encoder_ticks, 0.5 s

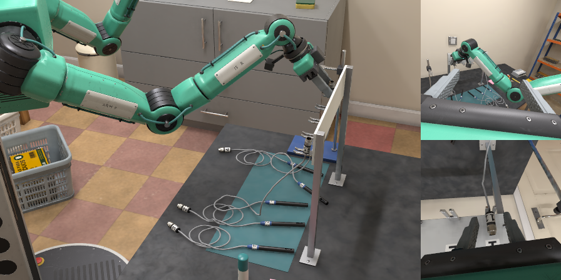R joints 55 -7 5 70 -23 -86 17, 853 -267 320, 59 -26 -76, 40 92 0, 45. L joints 38 30 -5 123 -82 69 -18, 520 133 530, 25 -97 -7, -97 -25 2, 110. Torso joints 759. Camera 272 -1490 1052, 17 81 -56, 97 -23 -4
2679,1967,2107,2841,1784,1068,2245,45,2480,2391,1990,3445,1115,2830,1842,110,759

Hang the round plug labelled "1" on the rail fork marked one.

2619,1939,2085,2978,1764,992,2231,45,2480,2392,1990,3445,1115,2830,1843,110,759
